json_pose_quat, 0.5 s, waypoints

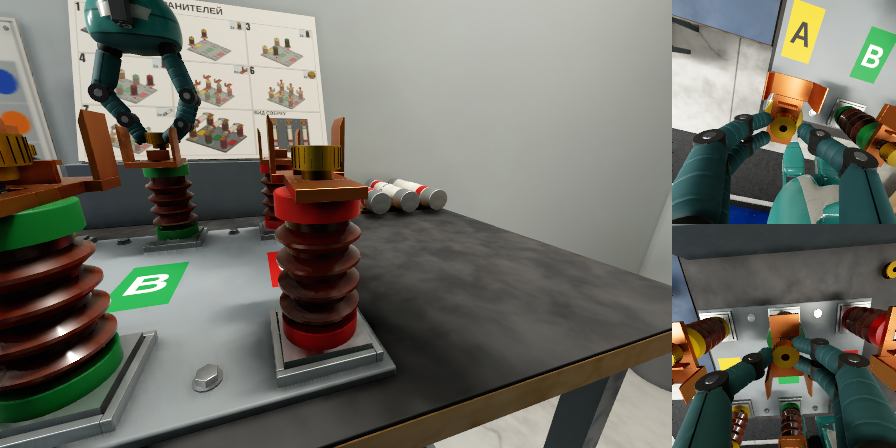R 595 -3 157, 1 -1 -100, -19 -98 0, 17, tips 0 -18 145, 12 16 146, -12 17 146. L 374 179 155, 0 1 -100, 5 -100 -1, 28, tips 0 23 146, 12 -21 147, -12 -22 147. Base. Camera 179 -43 143, 85 -44 -29, -46 -89 0
{"right": {"position": [0.595, -0.003, 0.157], "rotation": [0.002, 0.995, -0.095, 0.005], "gripper": 0.017, "thumb": [0.000, -0.018, 0.145], "index": [0.012, 0.016, 0.146], "middle": [-0.012, 0.017, 0.146]}, "left": {"position": [0.374, 0.179, 0.155], "rotation": [0.003, -1.000, -0.023, 0.000], "gripper": 0.028, "thumb": [0.000, 0.023, 0.146], "index": [0.012, -0.021, 0.147], "middle": [-0.012, -0.022, 0.147]}, "base": [0.000, 0.000, 0.000]}

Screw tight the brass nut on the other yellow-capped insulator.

{"right": {"position": [0.596, -0.003, 0.159], "rotation": [0.003, 0.995, -0.096, 0.004], "gripper": 0.002, "thumb": [0.000, -0.009, 0.141], "index": [0.012, 0.011, 0.144], "middle": [-0.012, 0.009, 0.144]}, "left": {"position": [0.376, 0.179, 0.157], "rotation": [0.001, -0.983, -0.186, 0.002], "thumb": [0.000, 0.023, 0.145], "index": [0.012, -0.023, 0.147]}}
